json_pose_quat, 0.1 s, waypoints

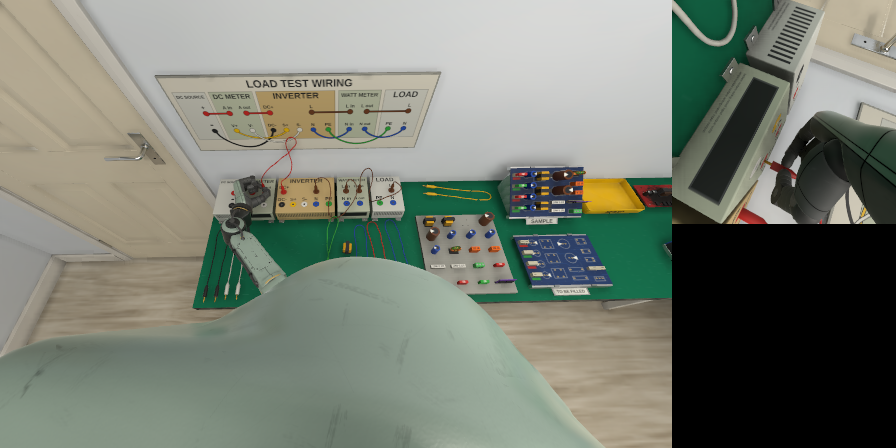R 602 430 88, 87 -38 -31, 40 92 -3, 0, tips 23 45 128, 25 68 130, 8 54 75, -14 52 67. Base. Head 15 61. Camera 93 17 889, 46 12 -88, 26 -97 0
{"arm": {"position": [0.602, 0.430, 0.088], "rotation": [0.571, 0.157, 0.795, -0.129], "gripper": 0.000, "thumb": [0.023, 0.045, 0.128], "index": [0.025, 0.068, 0.130], "middle": [0.008, 0.054, 0.075], "ring": [-0.014, 0.052, 0.067]}, "base": [0.000, 0.000, 0.000], "head": [0.263, 1.072]}

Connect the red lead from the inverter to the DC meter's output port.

{"arm": {"position": [0.602, 0.430, 0.087], "thumb": [0.026, 0.066, 0.116], "index": [0.029, 0.048, 0.118]}, "base": [0.000, 0.000, -0.001], "head": [0.265, 1.072]}
